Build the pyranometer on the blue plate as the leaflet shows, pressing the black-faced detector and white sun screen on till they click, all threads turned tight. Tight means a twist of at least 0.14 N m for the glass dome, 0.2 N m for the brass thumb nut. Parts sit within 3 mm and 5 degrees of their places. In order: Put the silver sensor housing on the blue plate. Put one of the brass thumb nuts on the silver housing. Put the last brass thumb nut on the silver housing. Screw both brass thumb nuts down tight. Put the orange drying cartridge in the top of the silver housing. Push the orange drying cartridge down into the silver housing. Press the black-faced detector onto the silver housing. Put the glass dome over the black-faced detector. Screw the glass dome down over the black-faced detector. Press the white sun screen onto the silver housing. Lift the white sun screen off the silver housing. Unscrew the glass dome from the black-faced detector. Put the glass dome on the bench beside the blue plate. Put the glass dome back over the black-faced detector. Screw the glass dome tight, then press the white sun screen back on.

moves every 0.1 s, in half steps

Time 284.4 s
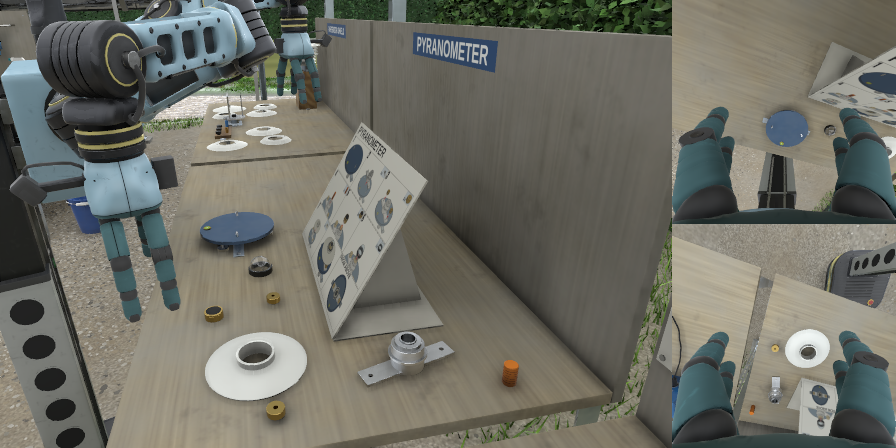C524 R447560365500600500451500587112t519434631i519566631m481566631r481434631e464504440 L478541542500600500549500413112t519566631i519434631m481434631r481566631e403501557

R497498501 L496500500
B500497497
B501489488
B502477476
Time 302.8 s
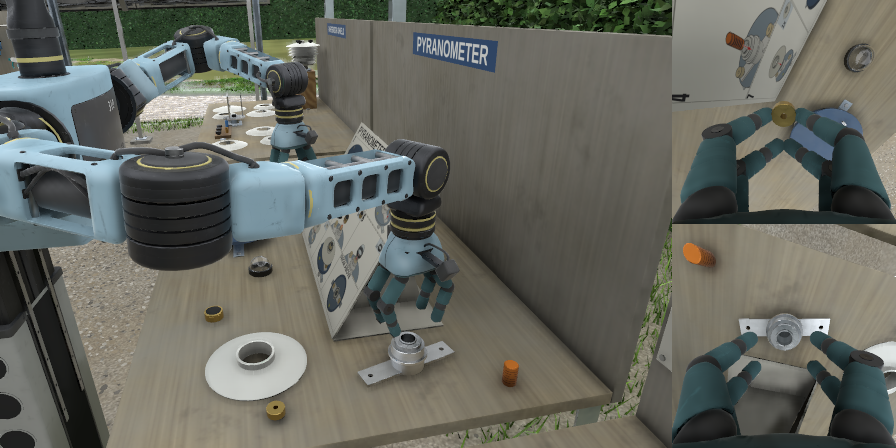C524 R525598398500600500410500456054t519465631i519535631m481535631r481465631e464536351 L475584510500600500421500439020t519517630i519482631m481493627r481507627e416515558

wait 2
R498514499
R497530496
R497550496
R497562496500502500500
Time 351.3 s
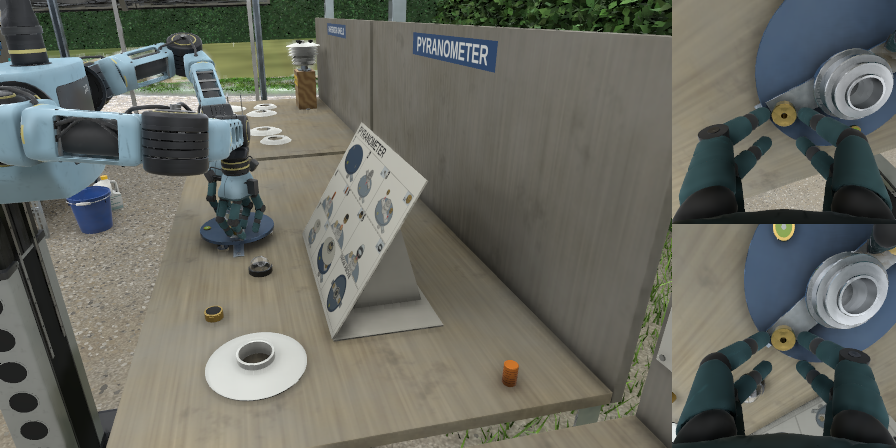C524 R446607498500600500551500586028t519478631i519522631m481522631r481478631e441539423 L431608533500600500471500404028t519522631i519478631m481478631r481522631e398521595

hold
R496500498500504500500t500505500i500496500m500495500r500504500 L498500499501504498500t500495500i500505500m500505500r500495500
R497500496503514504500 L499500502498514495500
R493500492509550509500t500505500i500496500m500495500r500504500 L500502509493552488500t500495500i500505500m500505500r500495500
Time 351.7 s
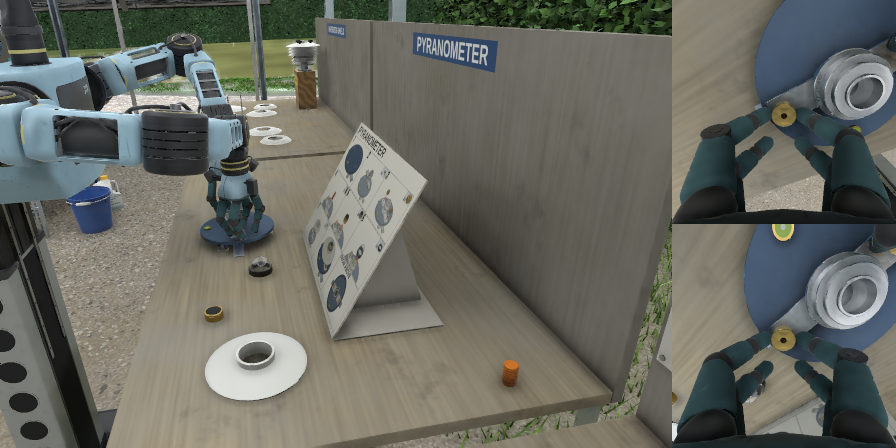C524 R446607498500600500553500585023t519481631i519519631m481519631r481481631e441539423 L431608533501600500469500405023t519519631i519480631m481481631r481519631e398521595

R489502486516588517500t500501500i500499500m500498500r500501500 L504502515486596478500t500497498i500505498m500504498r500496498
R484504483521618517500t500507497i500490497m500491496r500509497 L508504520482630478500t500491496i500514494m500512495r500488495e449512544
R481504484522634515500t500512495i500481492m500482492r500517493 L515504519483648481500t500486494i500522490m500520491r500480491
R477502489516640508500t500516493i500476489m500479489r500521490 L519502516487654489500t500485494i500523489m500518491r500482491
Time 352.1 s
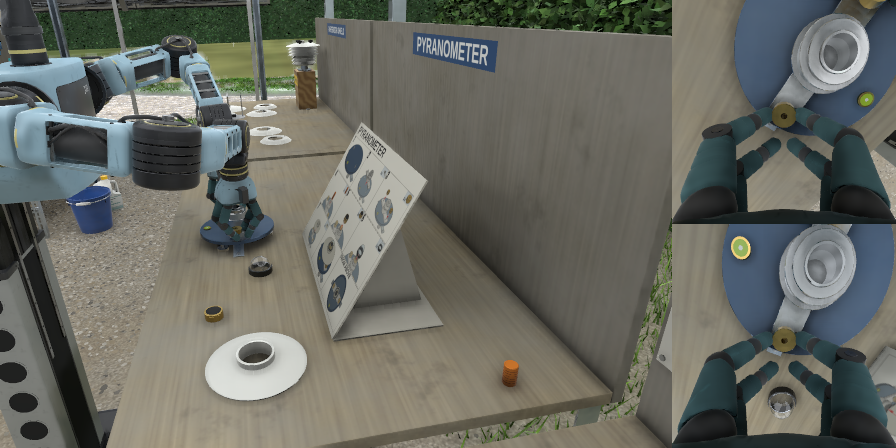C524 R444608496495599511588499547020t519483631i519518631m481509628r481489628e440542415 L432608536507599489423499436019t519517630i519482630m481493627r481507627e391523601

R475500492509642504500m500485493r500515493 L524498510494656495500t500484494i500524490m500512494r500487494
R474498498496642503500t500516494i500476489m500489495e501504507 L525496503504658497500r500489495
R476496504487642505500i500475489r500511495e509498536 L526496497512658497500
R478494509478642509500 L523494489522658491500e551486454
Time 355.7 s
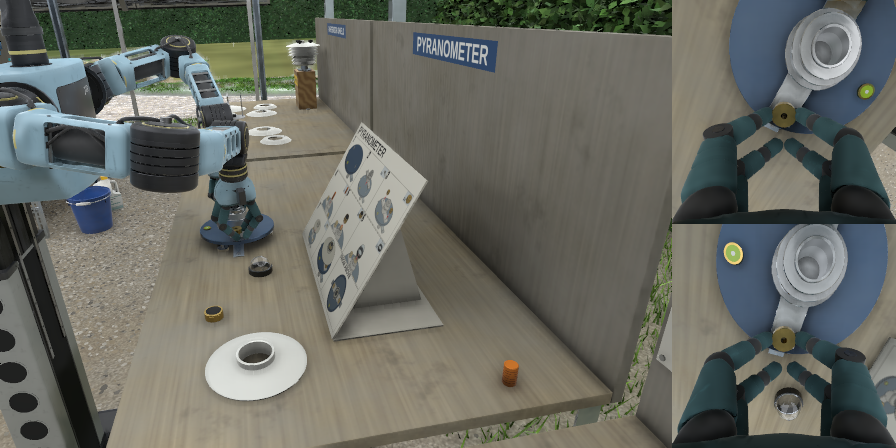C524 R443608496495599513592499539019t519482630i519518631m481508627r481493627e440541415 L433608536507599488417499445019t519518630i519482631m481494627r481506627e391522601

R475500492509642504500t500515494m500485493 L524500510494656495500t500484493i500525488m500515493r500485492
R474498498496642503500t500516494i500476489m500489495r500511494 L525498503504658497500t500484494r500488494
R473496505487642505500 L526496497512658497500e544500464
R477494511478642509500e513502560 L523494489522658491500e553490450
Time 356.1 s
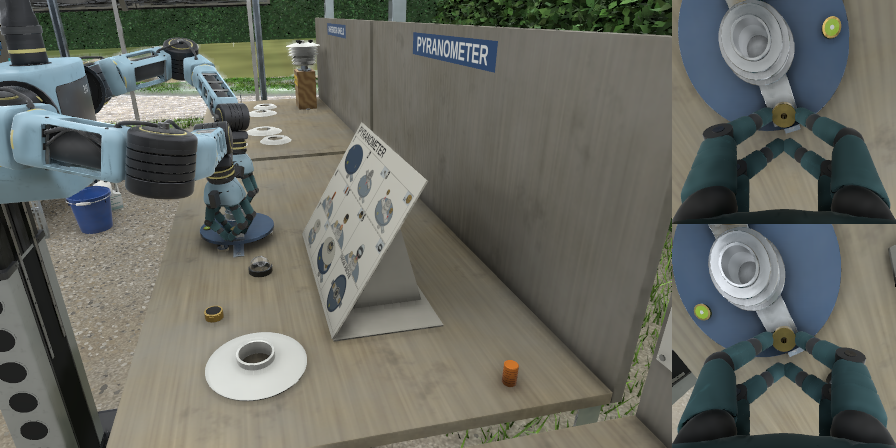C524 R440608496504599512594501465019t519483630i519518631m481506626r481495626e439543413 L436608537497599487403501525019t519517630i519483631m481495627r481506627e393524600

R480492513475636515500e514502567 L519492485527650486500e551482449
R486494511480602513500 L513494486522612486500
hold
R495496502494526504500
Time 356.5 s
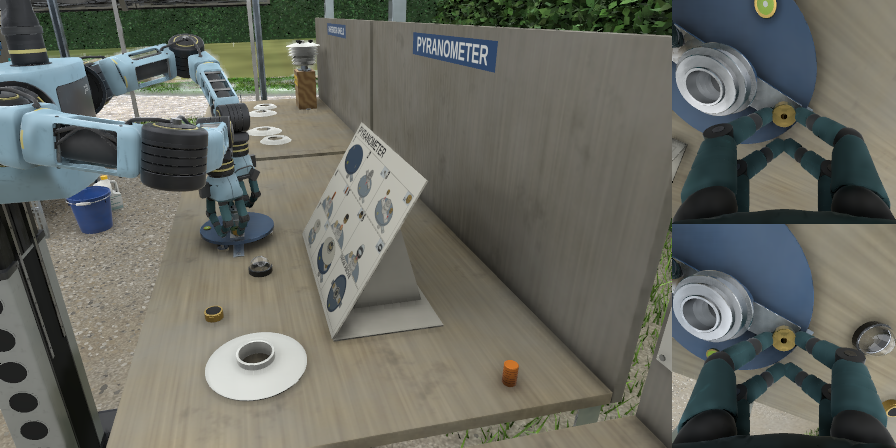C524 R438608498501600500564500423019t519483630i519518631m481506627r481495626e441543421 L439608535500600499432500574019t519517630i519483631m481495627r481506627e399522593

hold
hold
R496498498
Lt499485494i501524489m500511494
Rt500512496i500481493m500492496r500508496 Lt500489496i501519493m500508496r500491496
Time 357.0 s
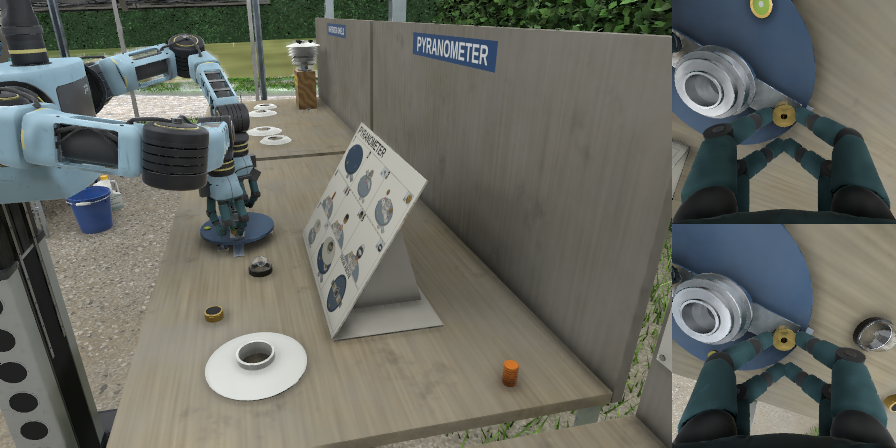C524 R438608498500600499562500422019t519483630i519518631m481506627r481495626e441543422 L439608535500600500434500575019t519517630i519483631m481494627r481506627e400521593

R497498496503496499500t500504499i500493498m500497499r500503499 L498498499500496500500t500496499i500507498m500503499r500497499
R499498497504486497500t500499500i500501500m500501500r500499500 L497498501496486503500t500501500i500499500m500499500r500501500
R504500491511450492500t500497500i500503500m500503500r500497500 L493500505489446508500t500503500i500497500m500497500r500503500
R509504486518412486500t500496500i500503500m500504500r500497500 L486502511480404515500t500504500i500496500m500496500r500504500
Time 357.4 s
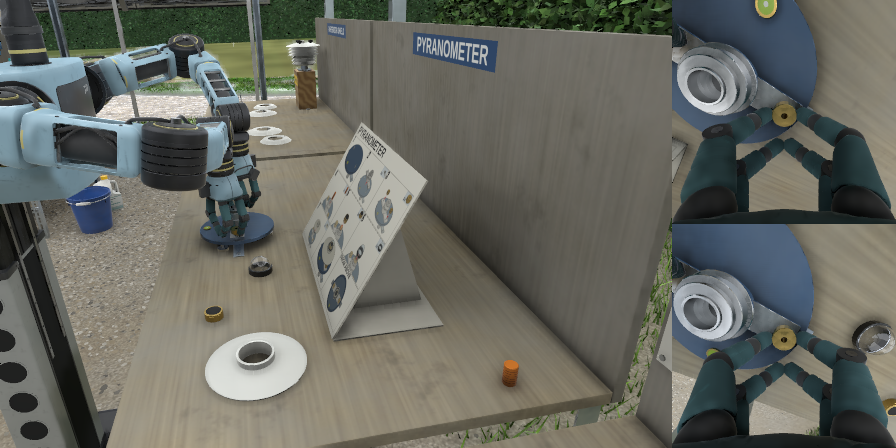C524 R438608497501600501568500426023t519481631i519520631m481508627r481493627e441543421 L439608535499600498428501570023t519520631i519481631m481493627r481508628e399522594

R513504486525380485500 L479504512473370514500e457518542
R518504486526366488500t500499500i500501500m500506501r500494501 L473504509476352508500i500499500e449510546
R520502492519360494500m500508503r500491503 L471502504483346503500t500499500m500492502r500508502e453500537
R522500495510358498500m500509503r500490503 L470500497491344500500t500499500m500490503r500509503e465492525
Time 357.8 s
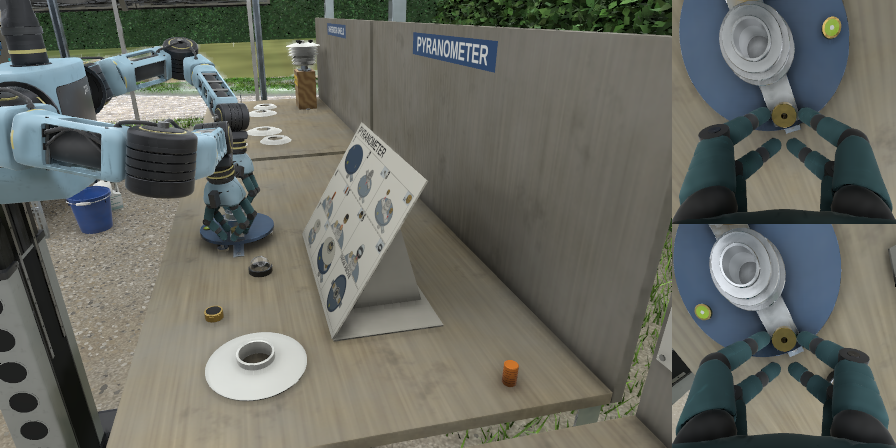C524 R441608496502599515599500483027t519478631i519522631m481514628r481487628e439542412 L435608537500599485400501504028t519522631i519478631m481488628r481512628e392524600

R523498502497358496500m500508503r500492503 L471498490501344503500i500499500m500491503r500509503
R522496509487358494500r500495502 L476496486509344509500t500501500m500494502r500506502
R520494514480358486500t500499500r500497501 L481496480516344517500m500496501r500504501
R514494516477364482500i500501500r500498500 L486494478519350525500e556486449
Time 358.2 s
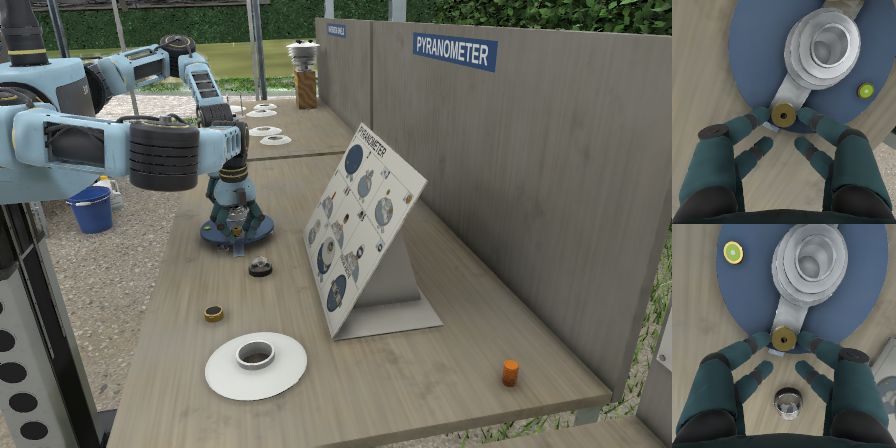C524 R444608497495599509583499556027t519478631i519522631m481521631r481479631e440541416 L432608535507599491429499429029t519522631i519477631m481479631r481520631e392522600

R507494512481400484500m500501500 L491494482515388520500r500502500
R503496508489440490500m500501500r500499500 L493496488509434513500
hold
R497498501499492497500
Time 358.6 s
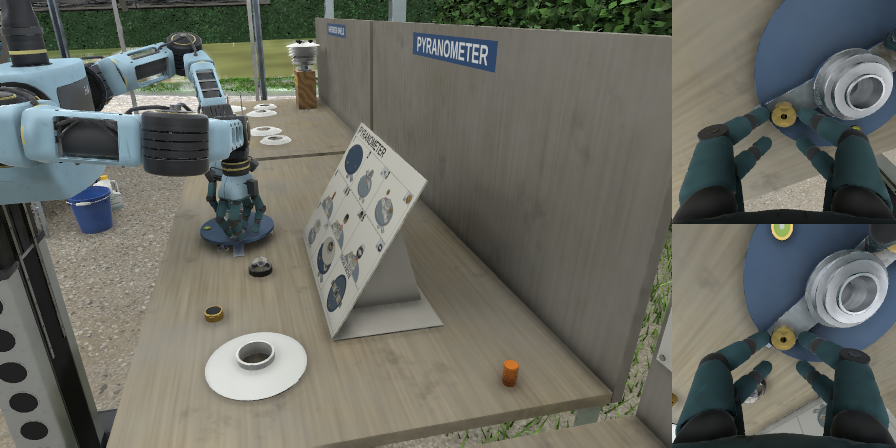C524 R446608498499600500552500586029t519477631i519523631m481522631r481478631e441539423 L431608533500600500470500405029t519522631i519477631m481478631r481522631e398520595

hold
hold
R498500499500504500500t500504500i500495500m500495500r500504500 L498498499500504500500t500496500i500505500m500504500r500495500
R497500496503514504500 L499498502499514497500
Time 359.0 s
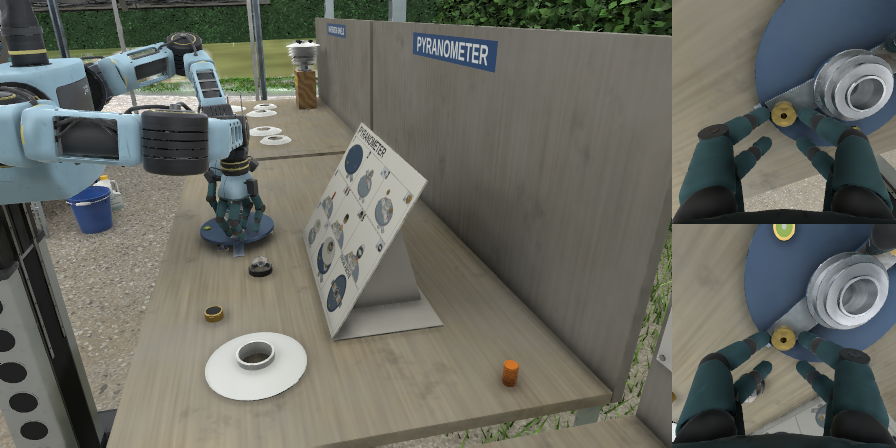C524 R446607498500600500551500586027t519478631i519522631m481521631r481479631e441538423 L431608533500600500471500404027t519522631i519478631m481479631r481521631e398520594

R494502490509550509500t500504500i500495500r500504500 L500500509493554488500t500496500i500505500m500504500r500495500
R489502486516588517500t499500500i500499500m500499500r500501500 L504504515486596478500t500496500i500501500m500504500r500496500
R484504483521618517500t500505498i500490496m500492497r500508497 L509504518483630476500t500495499i500509497m500507498r500492498e448510548
R481504484522634515500t500511496i500481492m500483493r500517493e483514434 L515504519483648481500t500490496i500518493m500515494r500484494e457514537
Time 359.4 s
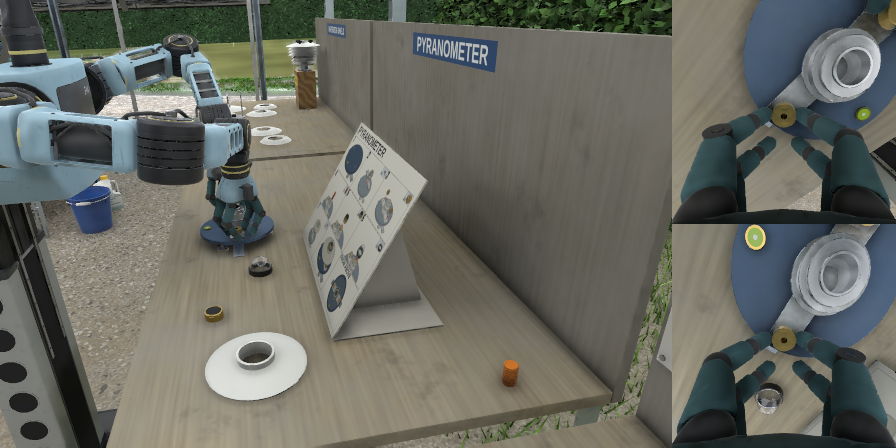C524 R444608497495600508578499562022t518481631i519519631m481516630r481483630e440541417 L432608535507600493437499423021t519518631i519481631m481484630r481515631e393522599

R478504487516640508500t500515494i500475489m500479490r500522490 L519502516486654489500t499485493i500525488m500520490r500479489e477512520
R473500491509642504500r500515493 L524500510494656495500i500524489r500485492
R472498498496642503500t500515495i500476489m500489495r500511495 L525498503504656497500t500484494i500526489m500512494r500488494
R473496505487642505500 L526496497512658497500
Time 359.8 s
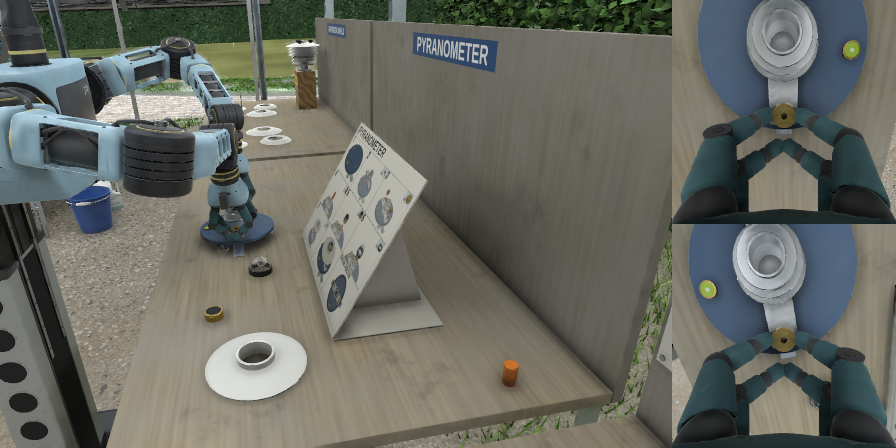C524 R441608496501599516600500492019t518483630i519517631m481506626r481494626e439542412 L435609537501599484400500493019t519517630i519483631m481494626r481505626e392524601

R475494510477642511500 L523494489522658491500i500525489e551488454
R479494512473636514500 L519492485527650486500
R484494510478600514500 L513494486522610486500
R490496506488560507500 L506494492515566492500
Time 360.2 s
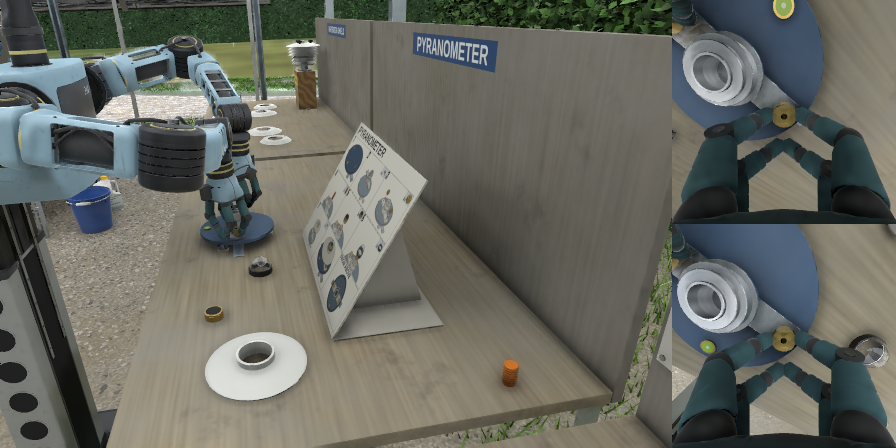C524 R438608497502600502570500429019t518483630i519517631m481505627r481494627e440543420 L438608535498600497425501566019t519517630i519483631m481494627r481505627e399522594

hold
hold
L498498499
hold
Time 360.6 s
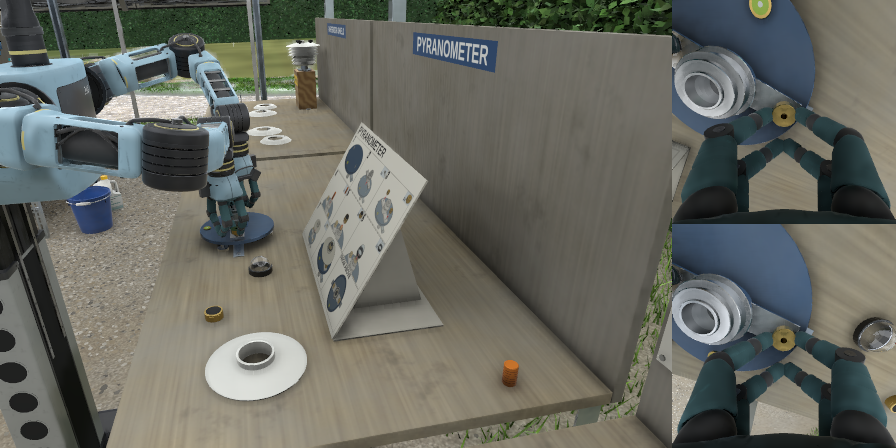C524 R438608498500600500562500421019t518483630i519517631m481505627r481494627e441543422 L439608535500600500434500575019t519517630i519483631m481494627r481505627e400521593

R496498498500498500500t500511496i500481492m500492496r500508496 L498498499498498499500t499488496i500519492m500509496r500491496
R496498498500494500500t500504499i500493498m500497499r500503499 L498498499498494499500t500496499i500507498m500503499r500497499
R497498496504484497500t500499500i500501500m500501500r500499500 L497498501496484503500t500501500i500499500m500499500r500501500
R502500492511450492500t500497500i500503500m500503500r500497500 L492500507488446507500t500503500i500497500m500497500r500503500
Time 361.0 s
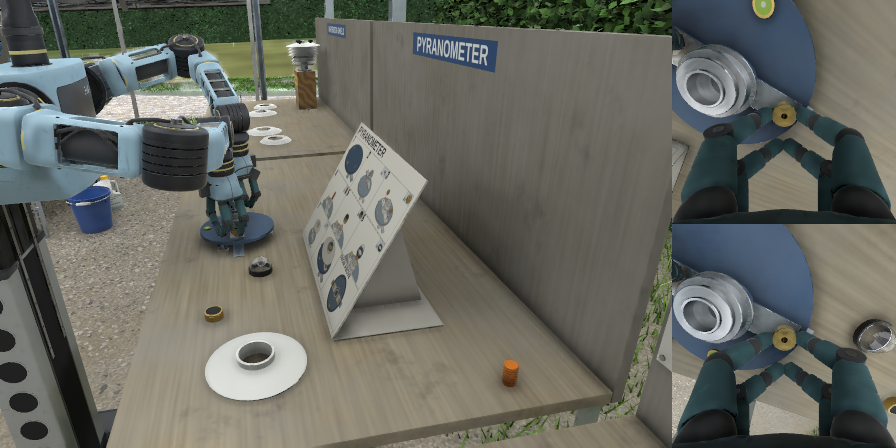C524 R438608498501600501565500424022t519481630i519520631m481507627r481493627e441543422 L439608535499600499431500573022t519519631i519481631m481492627r481506628e400521593

R509504486518412486500t500496500i500503500m500504500r500496500 L486504511480402515500t500504500i500496500m500496500r500504500
R514504485525380485500 L479504512474368512500e457516543
R520504487524366487500t500500499m500503501r500497501 L475504510475352510500t500501500m500495501r500507501e449508546
R521502493519360494500t500500501m500508502r500492502 L471502504483346503500m500492502r500509502
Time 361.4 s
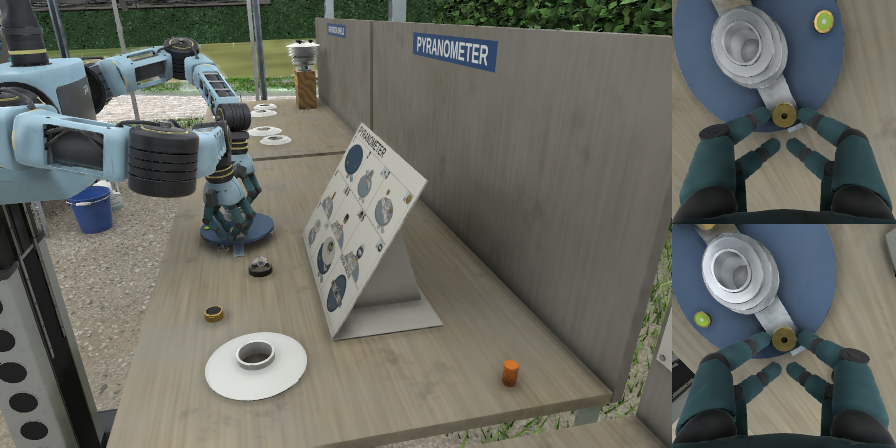C524 R440608496503599514597501474027t519479630i519522631m481511628r481489628e439543414 L436609537499599486401501515028t519522631i519478631m481488628r481512628e394523599

R524500496510358498500t500500501m500510503r500491503 L470500499490344502500m500491503r500510503
R523498502496358498500t500499501m500509503r500491503 L471498490501344503500r500508502
R521496508487356494500m500506502r500494502 L476496486510344507500m500495502r500505502
R518494513480356486500m500504501 L481494480516344517500r500503501e543480461
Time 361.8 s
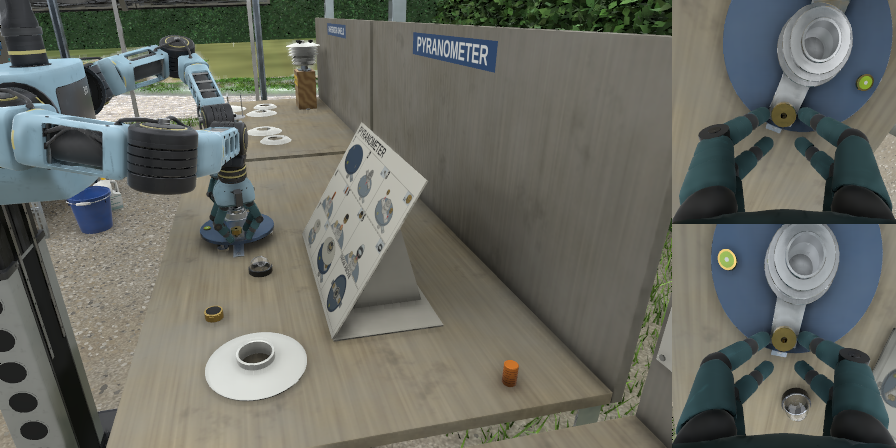C524 R444608496495599511588499547028t519478631i519522631m481520631r481480631e439542414 L432608536508599490422500437028t519522631i519478631m481480630r481521631e391523601

R514494516478364481500 L486494478519350525500m500498501e556480449
R509494513482400482500 L491494482515388520500
Rr500499500 L493496488509434513500m500499500r500501500
R499498502495474496500
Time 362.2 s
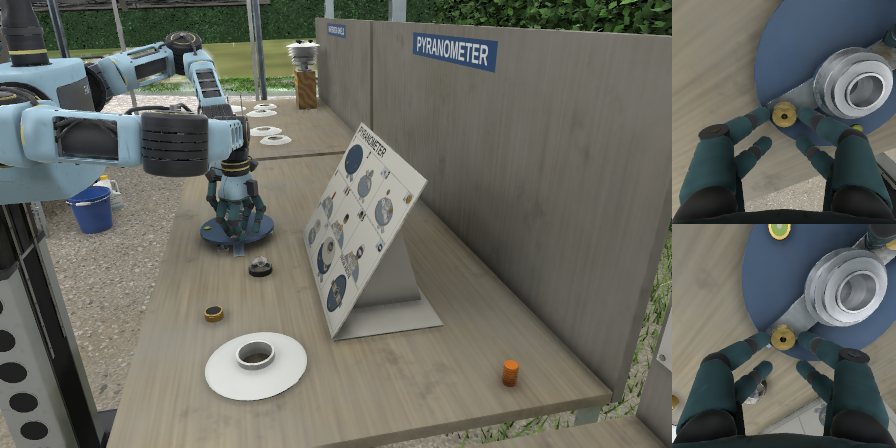C524 R446608498500600500553500585028t519478631i519522631m481522631r481478631e441539423 L431608533501600499469500405028t519522631i519478631m481478631r481522631e398520595

R497498501498492499500
hold
hold
R498500499500504500500t500505500i500495500m500496500r500504500 L500500500500504500500t500496500i500506499m500505500r500495500
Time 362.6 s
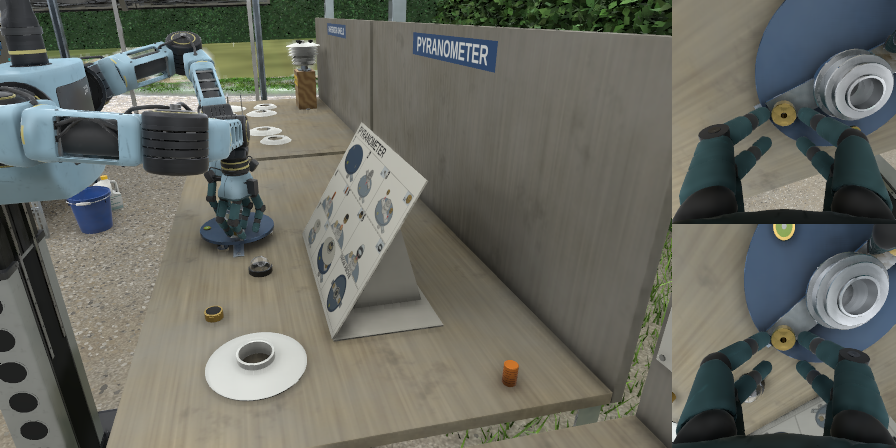C524 R446608498500600500551500586028t519478631i519522631m481522631r481478631e441539423 L431608533500600500471500404028t519522631i519478631m481478631r481522631e398520594

R497500496503514504500 L499500502499514497500
R493502492509550509500t500505500i500495500m500496500r500504500 L501502507493554488500t500496500i500506500
R489502486516588517500t500502500i500498500m500499500r500501500e491512454 L504504515488596479500t500498499i500504499m500503499r500497499
R484504483521620517500t500507497i500489496m500491497r500509497 L509504518483630476500t500493497i500513495m500511496r500489496
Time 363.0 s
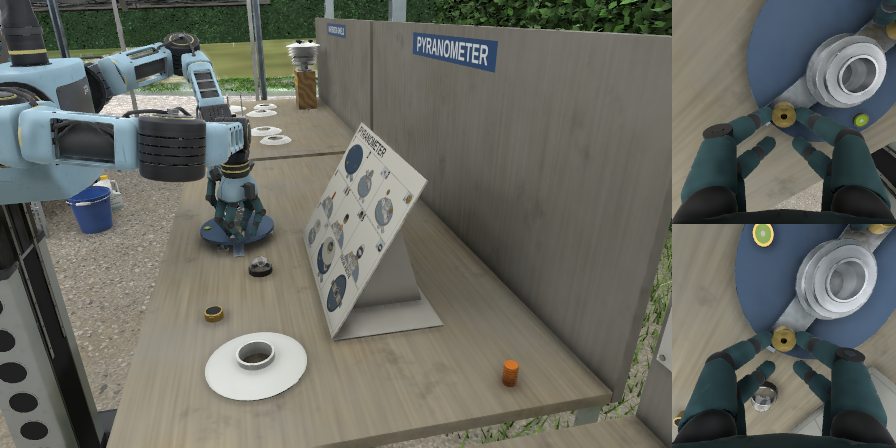C524 R445608497496600505573499569022t518481632i519519632m481518631r481482631e441540420 L431608535506600495444499417021t519519631i519481631m481484630r481517630e396521597

R481504484522634515500t500513495i500480492m500483493r500517493 L515504519483648481500t499487495i500522491m500519492r500481492
R477502489516640508500t500516493i500475488m500479490r500521490 L520502514486654489500t499485494i500524489m500520491r500480491
R475500492509642504500i500476489m500485493r500515493 L524500510492656494500t500484494i500524489e503512499
R474498498496642503500t500517493i500475488m500489495r500511495 L525498503504658497500i500524489e528504478
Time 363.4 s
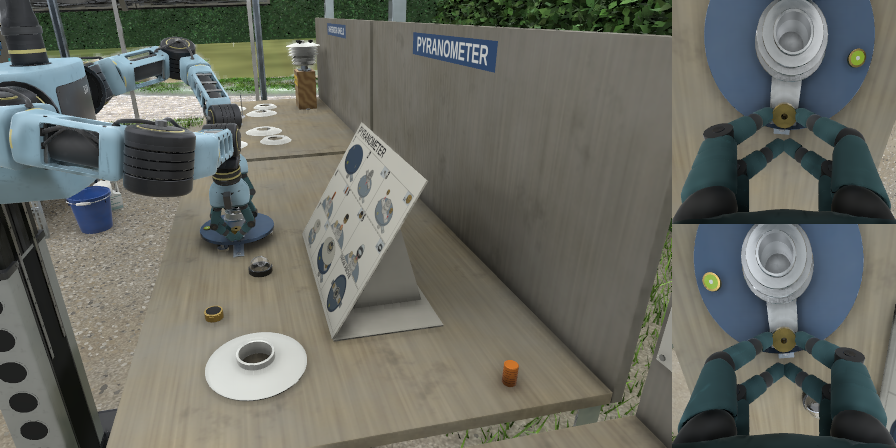C524 R442609496500599516600500502019t518483631i519518631m481506626r481494626e439542412 L435609537502599484401500483019t519518630i519483631m481494626r481506627e391524602

R473496505487642505500 L526496497512658497500e544496464
R475494510478642509500 L523492489522658491500e551490454
R480492513475636515500 L519492485527650486500e548484452
R484494510480600513500t500516494i500476489m500490495r500510495 L513492486522610486500
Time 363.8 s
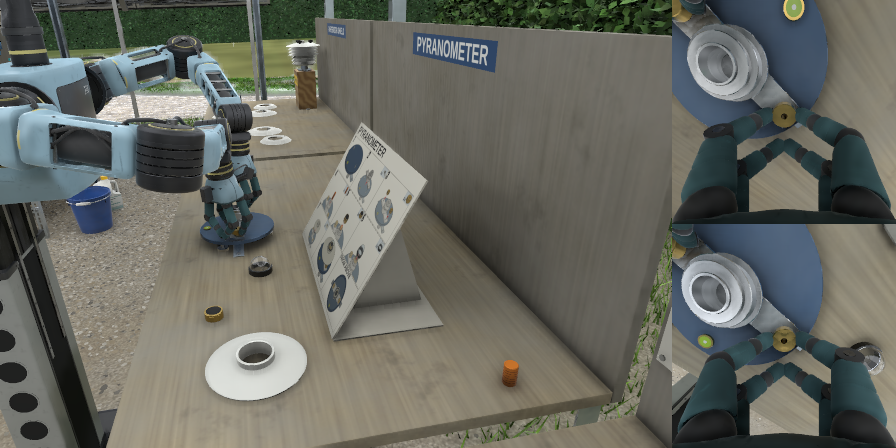C524 R439608497502600504575501434018t518483631i519518631m481506627r481494627e440543418 L438608536498600495421501561019t519517630i519483631m481494626r481506627e397522596

R490494506487560509500 L506494492515566492500
R495496502494526504500t500515495i500477490m500491496r500509496
Rm500492496r500508496
R496498498i500478490
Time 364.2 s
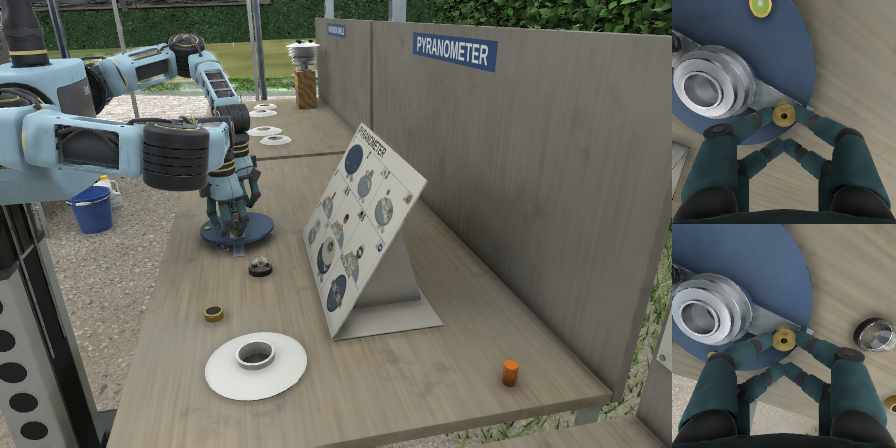C524 R438608498500600500562500421019t518483631i519518631m481506627r481494627e441543422 L439608535500600500434499575019t519517630i519483631m481494626r481506627e400521593

Rt500513495i500479491m500493497r500506497
Rt500510496i500485494m500496498r500504498 L498498499498498499500t499489496i500519492m500508496r500492496
R497498496501494498500t500503499i500495498m500499499r500501499 L498498499498494499500t500496499i500507498m500503499r500497499
R497498496504484497500t500499500i500501500m500501500r500499500 L497498501496484503500t500501500i500499500m500499500r500501500
R503500490511450492500t500497500i500503500m500503500r500497500 L492500507488446507500t500503500i500497500m500497500r500503500
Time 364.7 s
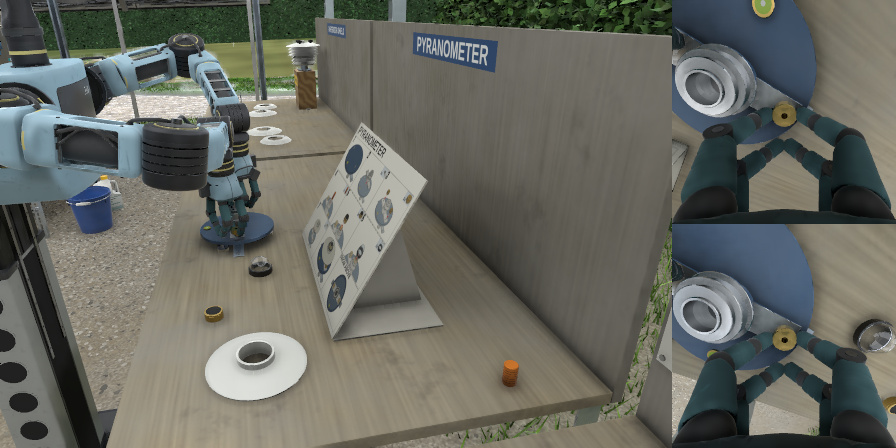C524 R438608498501600500565500424022t518482631i519520631m481507627r481493627e441543422 L439608535499600499431500573022t519519630i519481631m481493627r481507627e400521593

R509502486520412487500t500495500i500504500m500505500r500496500 L486502511478402514500t500503500i500497500m500497500r500503500
R514504485525380485500m500504500r500496500 L479504512474368512500e456516545
R518504486526366488500t500498500i500501500m500506501r500494501 L473504509475352510500e448508548
R520502492519360494500m500508503r500492503 L471502504482346505500t500499500i500499500m500493502r500507502
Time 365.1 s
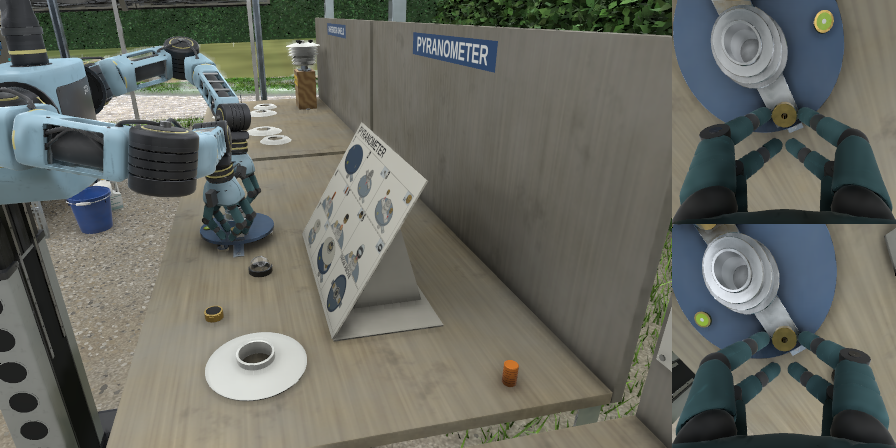C524 R440608496503599514597501474029t518477631i519523631m481513628r481487628e439543414 L436609537499599486401501515027t519522630i519479631m481491627r481510627e394523599

R524502496510358498500m500508503r500491503 L470500499490344502500t500500501i500499500m500490503r500509503
R523498502497358496500m500507503 L471498490503344504500m500490503r500510503
R522496509487358494500m500505502r500495502 L476496486512344508500m500493502r500507502e520482481
R518494513480358486500r500497501 L481496480518344518500m500495502e547482458
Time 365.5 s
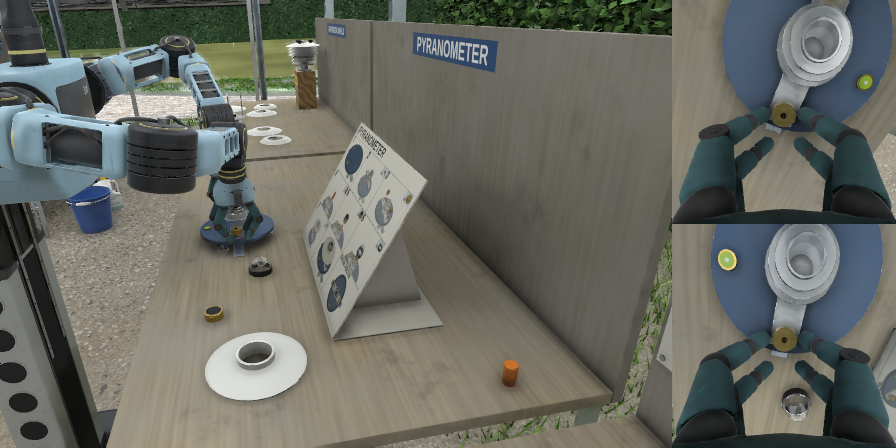C524 R444608496495599511588499547029t518478631i519523631m481521631r481479631e439542414 L432608536508599490422500437028t519522631i519478631m481480630r481520630e391522601

R514494516477364482500 L486494478520350523500t499501500m500497501r500503501e556482449
R509494513482398482500 L491494482515388520500
Rm500501500 L493496488
hold
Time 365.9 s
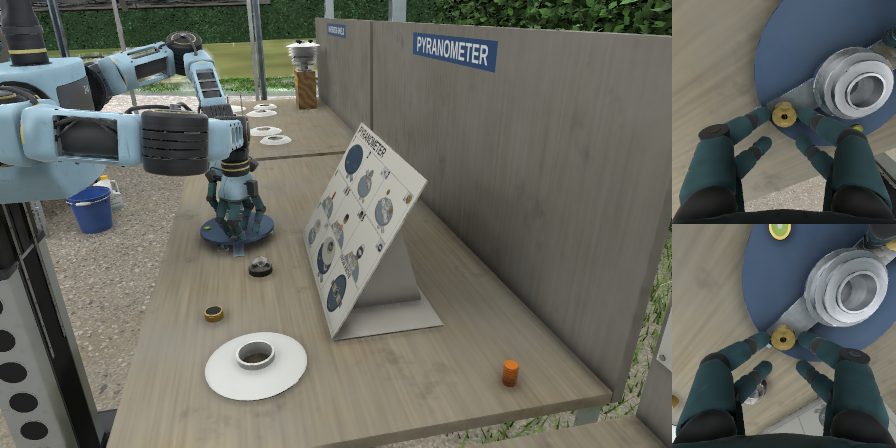C524 R446608498500600500553500585029t518478631i519523631m481522631r481478631e441538423 L431608533501600500469500405028t518522631i519478631m481478631r481522631e398520595

L496498498502490501500
R496498500500498500500 L498498499
hold
R498500499 L498500499500500500500
hold
Rt500505500i500495500m500495500r500504500 Lt500494500i500505500m500505500r500495500
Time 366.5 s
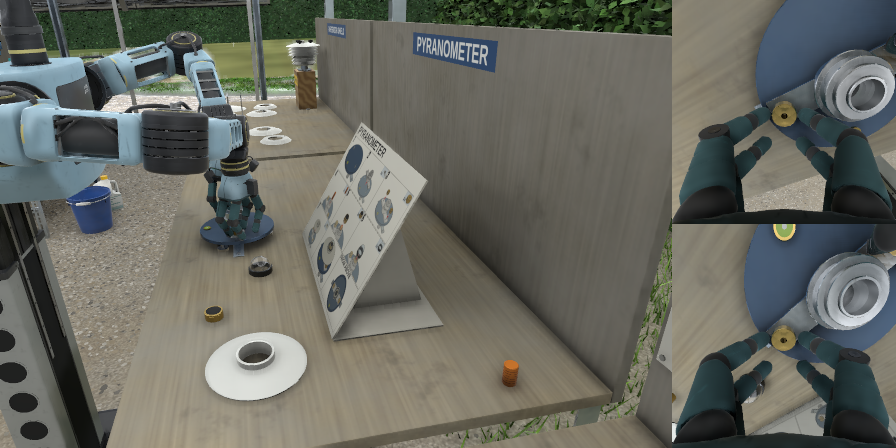C524 R446608498500600500551500586029t518478631i519523631m481522631r481478631e441538423 L431608533500600500472500404029t518523631i519478631m481478631r481522631e398520594

R498498499500504500500 L498498499500504500500
R497500496503514504500t500505500i500495500m500495500r500504500 L500500500497514496500t500494500i500505500m500505500r500495500
R493500492509550509500t500502499i500496499m500496499r500503499 L503502508493554488500t500497498i500506498m500504498r500496498
R489504486516588517500t500508497i500487495m500488495r500511496 L506504514486596478500t500491496i500515494m500512495r500488495
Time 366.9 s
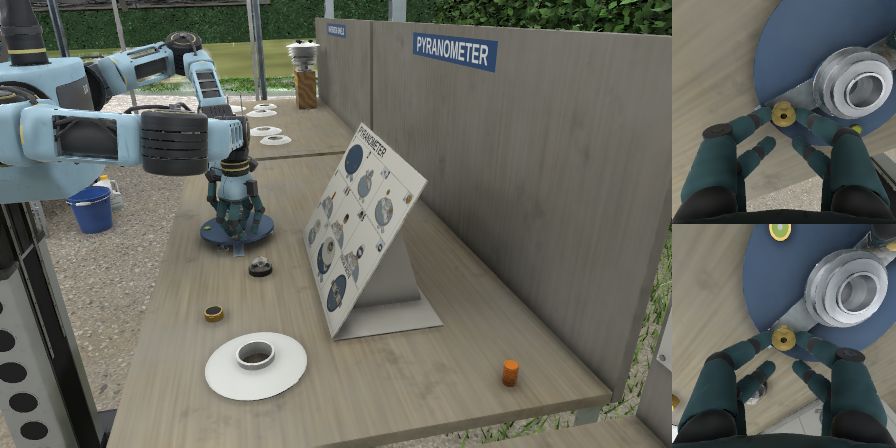C524 R445608498499600501557500582022t518481631i519519631m481517631r481483631e441539422 L431608533502600499464500407022t518518632i519481632m481484631r481516631e397520595

R484504483521618517500t500514494i500479491m500481491r500519492 L511504519483632476500t500486493i500523489m500519491r500481491e449510546
R481504484522634515500t500516494i500476489m500481491r500519491e484514432 L514502518483648481500t500485494i500523490m500518492r500482492
R477502489516640508500t500516494i500475489m500486494r500514494 L520500514486654489500t500483494i500524490
R475500492509642504500m500489495r500511495 L522498509494656495500
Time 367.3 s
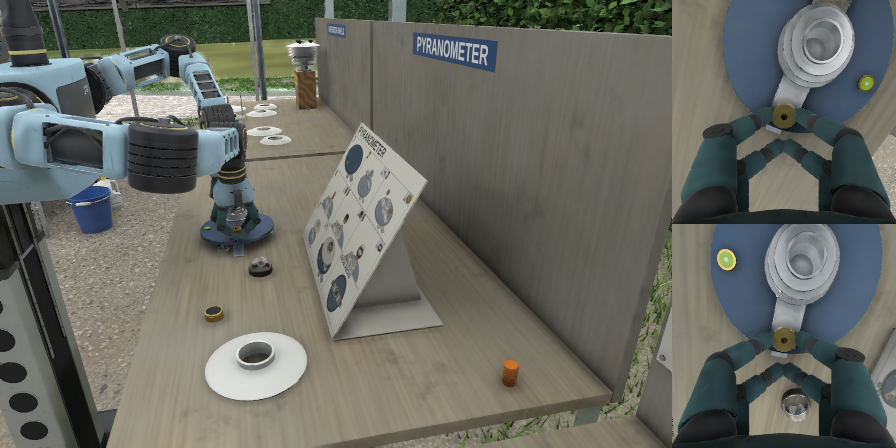C524 R443609496496599515595499530019t518483630i519518631m481505626r481494626e439541413 L433609536506599486411499454019t518517630i519483631m481494626r481506626e391522601

R474498498496642503500 L525498503504656497500t500484494i500524489
R473496505487642505500 L524496496512658497500
R477494511477642511500 L523494489522658491500e552492452
R480494513475636515500 L519492485527650486500e548482452
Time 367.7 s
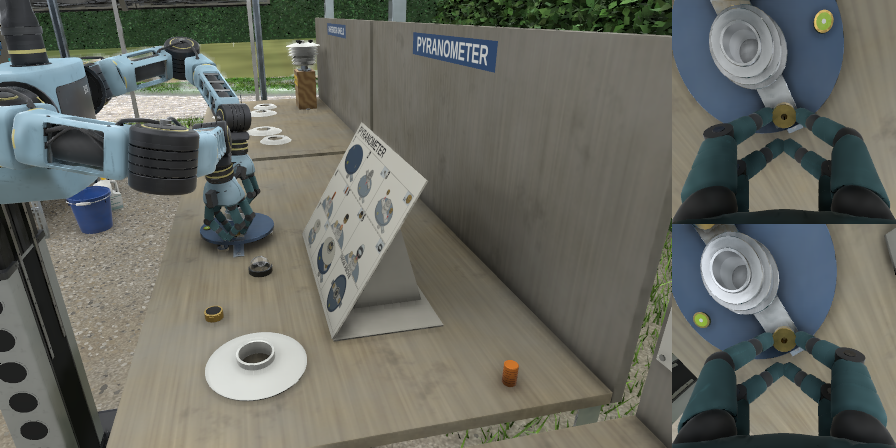C524 R440608496504599510590501456018t518483630i519518631m481505627r481494627e440542415 L437609536497599489406501535019t518517631i519483631m481494626r481506626e396523598

R486494511480602513500 L513492486522610486500
L507494490513566491500
R495496502494526504500
hold
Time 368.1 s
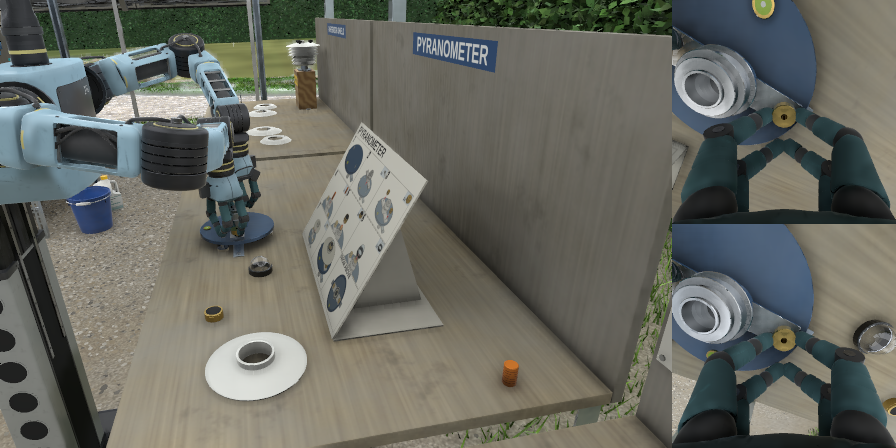C524 R438608498501600500563500422018t518483630i519518631m481505627r481494627e441543422 L439608535500600500433500575019t518517631i519483631m481494626r481506626e400521593

hold
hold
R497498496503496499500t500511496i500481492m500492496r500508496 L498498499500494500500t500488496i500518493m500507497r500493497
R497498496504486497500t500504499i500493498m500497499r500503499 L497498501497484501500t500496499i500506498m500502499r500498499
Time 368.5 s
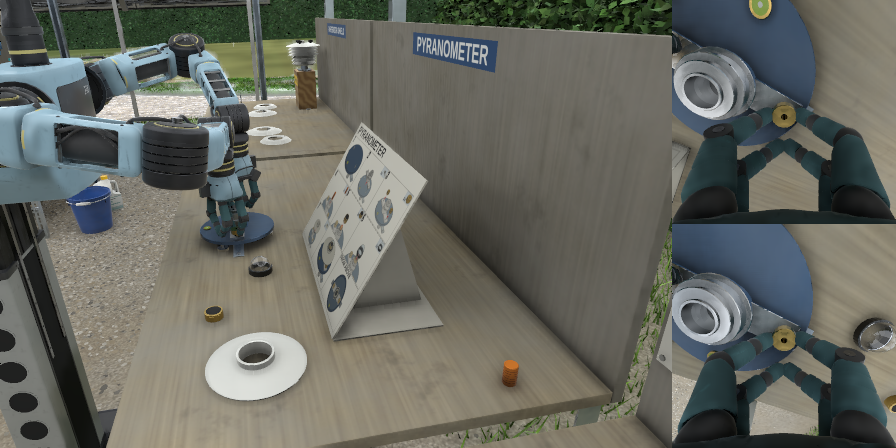C524 R438608498500600500563500422019t518483630i519518631m481505627r481493627e441543422 L439608535500600500434500575019t518518631i519483631m481494627r481506627e400521593

R502500492511450492500t500499500i500501500m500501500r500499500 L492500507489444508500t500501500i500499500m500499500r500501500
R508502488518412486500t500497500i500503500m500503500r500497500 L486502511480402515500t500503500i500497500m500497500r500503500
R514504485525380485500t500496500i500504500m500504500r500496500 L480504513473368514500t500504500i500496500m500496500r500504500e456516545
R520504487526366488500 L475504510475352510500e448508548
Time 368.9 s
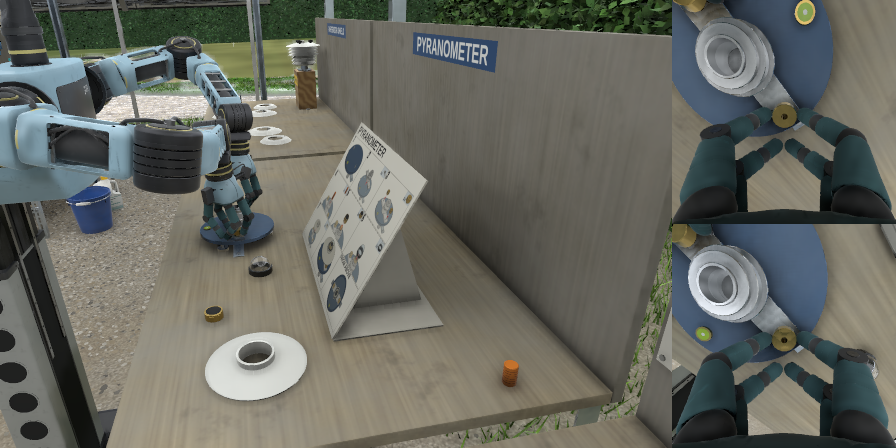C524 R440608496504599510590501457027t518479631i519522631m481508627r481490627e440543417 L437609536497599489406501535027t518522631i519479631m481491627r481509627e396523597

R520502490519360494500t500499500m500504501r500496501 L471502506483346503500t500501500m500495501r500505501
R522500495510358498500m500509502r500493502 L470500499491344500500m500492503r500508503
R523498502497358496500m500510503r500491503 L471498490501344503500m500491503r500509503
R522496509487358494500m500509503r500492503 L477496484509342509500m500492503r500508503e520486481
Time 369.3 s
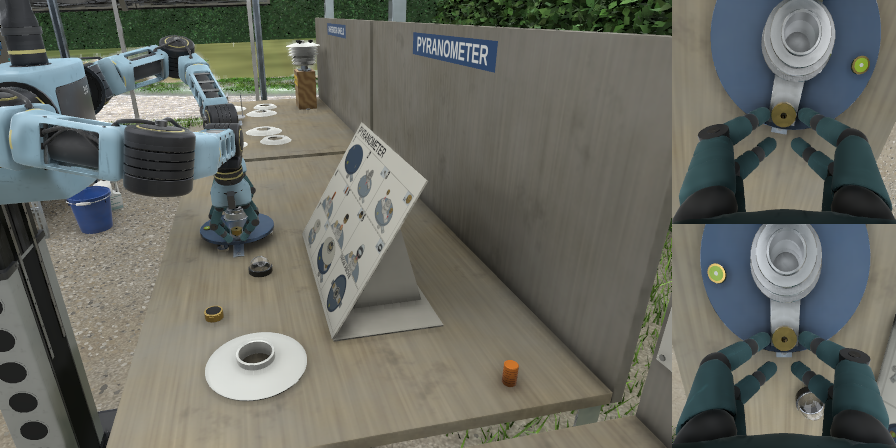C524 R443608496496599514595499530028t518478631i519523631m481517629r481483630e439542412 L433609536507599486411500454029t518522631i519478631m481483629r481517629e390523602

R519496516480358486500t500499500m500506502r500494502 L481494480516342517500e544480459
R514494516477364482500m500504501 L486494478519350525500m500497501r500504501e557482448
R507494512481398484500 L489494481515390520500m500498501
L493496488509434513500
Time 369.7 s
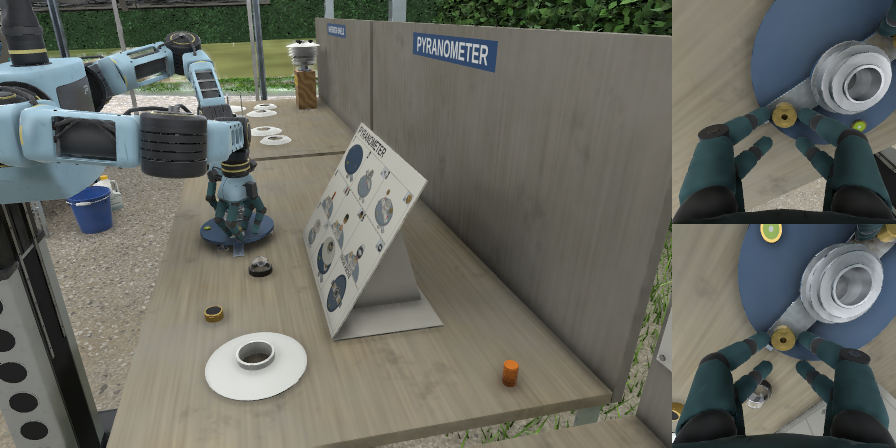C524 R446608498499600501556500583029t518478631i519523631m481522631r481479631e441539421 L431608534502600499464499407029t518522631i519478631m481479631r481522631e397520596

Rr500499500
R497498501499492497500 Lm500499500
hold
hold
R498500499502504501500t500504500i500495500m500496500r500505500 L500498500501504498500t500495500i500505500m500505500r500496500
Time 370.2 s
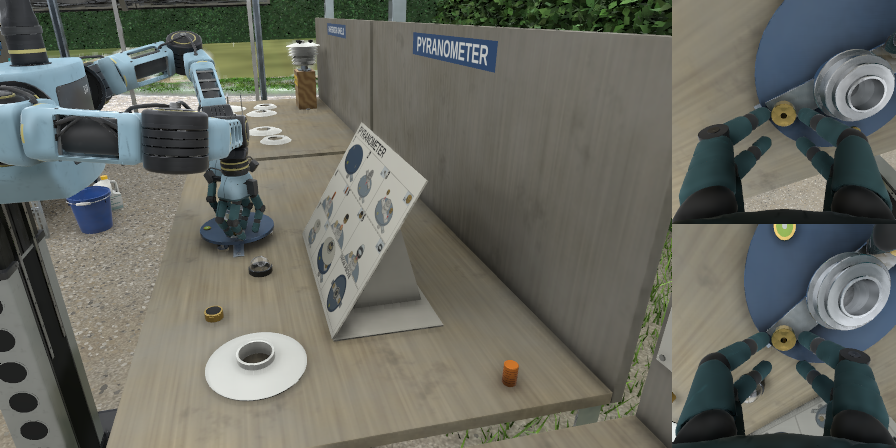C524 R446608498500600500551500586029t518477631i519523631m481522631r481478631e441538423 L431608533500600500472500404029t518522631i519478631m481478631r481522631e398520594

R497500496503514504500 L499498502499516497500
R493500492509550509500t500504500i500495500m500496500r500505500 L500500509493554488500t500495500i500505500m500505500r500496500
R489502486516588517500t501500500i500499500m500499500r500501500 L504504515486596478500t500500499i500500499m500504500r500496501
R484504483521620517500t500506498i500490496m500492497r500509497 L508504520483630476500t500494498i500510497m500508497r500493498
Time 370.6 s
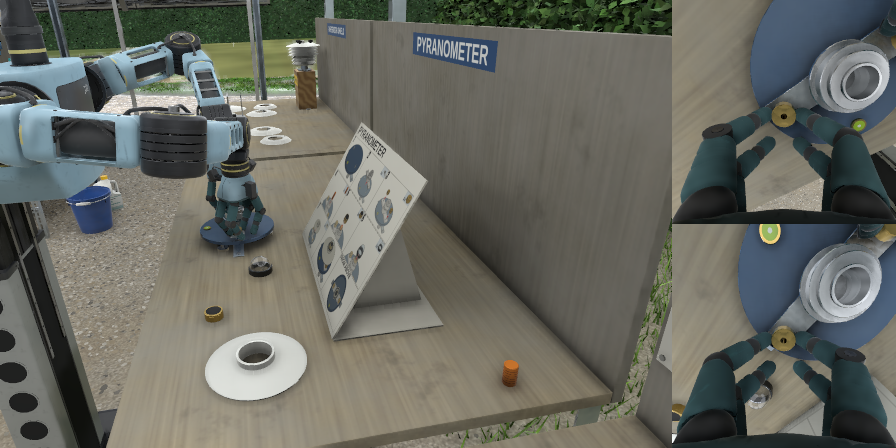C524 R445608497497600504567499574023t518480631i519519632m481518631r481483631e441539420 L431608534504600497452499412022t518519631i519481631m481483631r481518631e396521597

R481504484522634515500t500512496i500481492m500483493r500517493e485516435 L515504520483648481500t500488495i500519493m500516493r500485494e457516539
R478502487516640508500t500515494i500475489m500479491r500522490 L520502514487654489500t500483493i500525489m500521489r500480489e476510522
R475500492509642504500m500485493r500515492 L524500510494656495500m500516492r500484492e502510501
R474498498496642503500t500515494i500474488m500488494r500511494 L525498503504658497500t500483494i500524489m500511495e528506478
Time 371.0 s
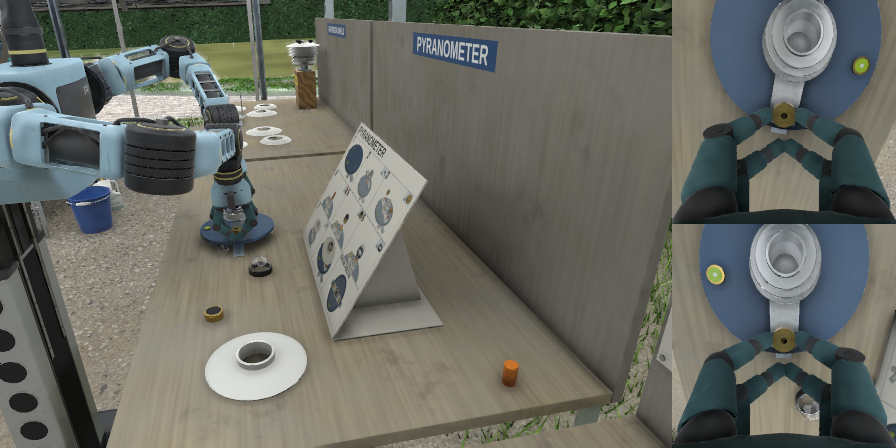C524 R442609496499599516599499511019t518483630i519518631m481506626r481495626e439542412 L434609536504599484404500473019t518517630i519482631m481495626r481506626e391523601

R473496505487642505500m500489495 L526496497512658497500t500484494e544500464
R476494508477642511500 L523494489521658493500e551490454
R479494512475636515500i500475489 L520492485527650486500
R484494510480600513500 L513494486522610486500
